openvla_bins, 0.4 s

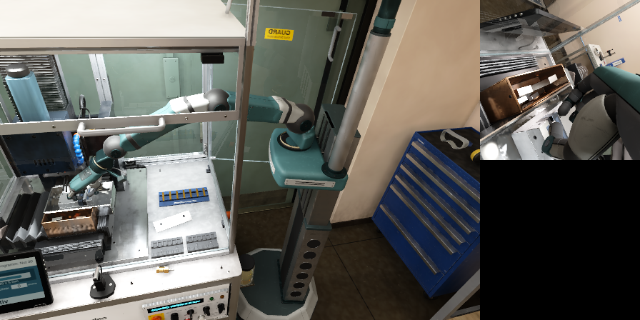R -543 132 1067, -27 65 71, -80 25 -54, 5, tips 18 32 106, 18 62 108, 6 43 74. Base. Camera 1958, 7 -79 -62

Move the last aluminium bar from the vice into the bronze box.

120 122 141 75 181 153 13 128 128 128 128 128 128 128 128 128 128 128 128
